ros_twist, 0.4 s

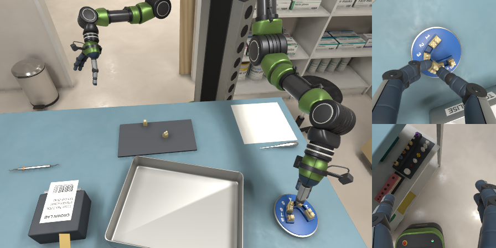R 582 -230 41, 49 0 -87, -2 -100 -1, 126, tips 0 -75 146, 12 74 147, -12 74 147. L 482 728 92, 6 18 -98, 98 16 9, 16, tips 0 12 146, 12 -12 147, -12 -29 147. Base. Camera 923 680 703, -50 -44 -75, -69 73 3

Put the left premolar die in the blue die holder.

right_twist: {linear: {x: 0.000, y: 0.000, z: 0.000}, angular: {x: 0.00, y: 0.00, z: 0.00}}
right_gripper: {position: 0.126}
right_thumb: {thumb_x: 0.000, thumb_y: 0.000, thumb_z: 0.000}
right_index: {index_x: 0.000, index_y: 0.000, index_z: 0.000}
right_middle: {middle_x: 0.000, middle_y: 0.000, middle_z: 0.000}
left_twist: {linear: {x: -0.016, y: 0.037, z: -0.020}, angular: {x: -0.02, y: 0.08, z: 0.03}}
left_gripper: {position: 0.001}
left_thumb: {thumb_x: 0.000, thumb_y: 0.000, thumb_z: 0.000}
left_index: {index_x: 0.000, index_y: 0.000, index_z: 0.000}
left_middle: {middle_x: 0.000, middle_y: 0.000, middle_z: 0.000}
cmd_vel: {linear: {x: 0.000, y: 0.000}, angular: {z: 0.000}}
